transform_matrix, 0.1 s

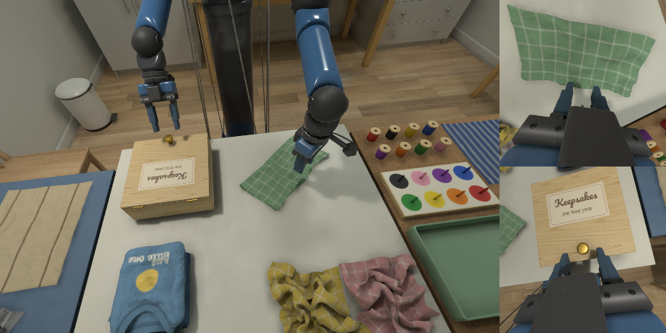R 298 -229 129, 57 0 -82, 0 -100 -1, 53. L 451 157 67, -6 -6 -100, -65 76 0, 36. Base. Camera 826 -25 609, -58 4 -81, 12 99 -4
right matrix: 0.824 -0.003 0.566 0.298 -0.006 -1.000 0.003 -0.229 0.566 -0.006 -0.824 0.129; gripper: 0.053
left matrix: -0.761 -0.646 -0.065 0.451 -0.643 0.764 -0.059 0.157 0.087 -0.003 -0.996 0.067; gripper: 0.036
base: 0.000 0.000 0.000

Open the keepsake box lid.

right matrix: 0.824 -0.003 0.566 0.300 -0.006 -1.000 0.003 -0.229 0.566 -0.006 -0.824 0.127
left matrix: -0.760 -0.646 -0.064 0.451 -0.643 0.763 -0.059 0.157 0.087 -0.003 -0.996 0.067
